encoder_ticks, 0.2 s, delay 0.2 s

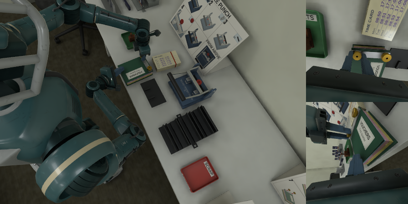R joints 31 -1 -90 84 143 76 -26, 422 130 856, 91 18 -37, -25 -49 -84, 0. L joints 75 18 -98 61 83 -73 -159, 555 114 862, 0 1 -100, -42 -91 -1, 24. Torso joints 464. Base. Camera 132 -342 1745, 30 24 -93, 72 -69 5
2404,2037,1019,3004,3675,2912,1750,0,2906,2248,936,2748,2989,1217,241,24,464,0,0,2048

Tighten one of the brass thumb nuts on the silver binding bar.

2404,2038,1020,3000,3682,2910,1748,0,2905,2248,936,2745,2989,1218,234,37,464,0,0,2048
